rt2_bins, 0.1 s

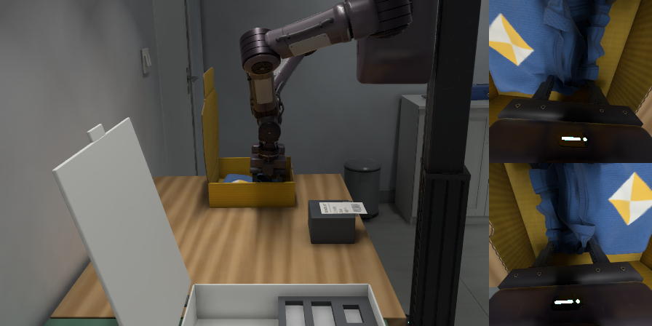R 431 -129 26, 5 3 -100, 97 22 5, 65. L 405 -3 22, 7 -1 -100, -98 -21 -6, 64. Base. Camera 97 1368 554, 25 -92 -29, -97 -26 -3

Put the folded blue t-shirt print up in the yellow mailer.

0 127 128 128 128 128 128 88 127 128 128 128 128 128 88 128 128 128
